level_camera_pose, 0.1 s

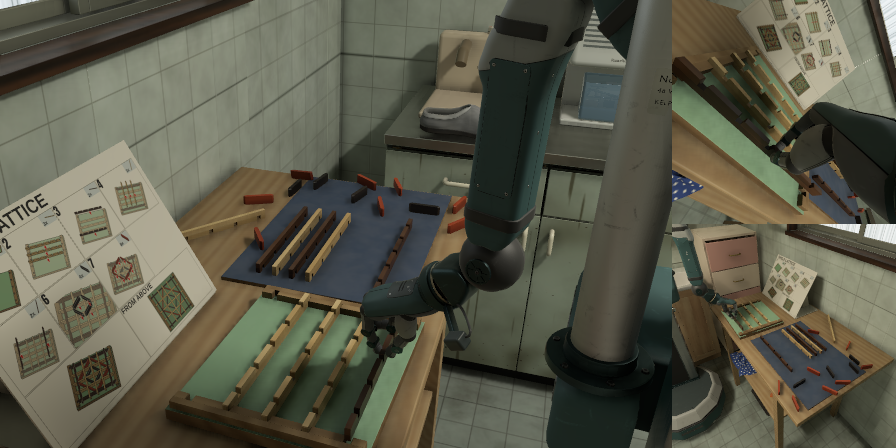R 76 597 793, -2 97 24, -92 -11 39, 0, tips 15 38 124, 17 56 125, 6 41 63. Base. Camera 662, 1 45 89, 100 -1 0
R519649448498597524408489539000t500500500i500500500m500500500 B500500500

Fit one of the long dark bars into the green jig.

R519650448498597524409488539000t501508498i501491497
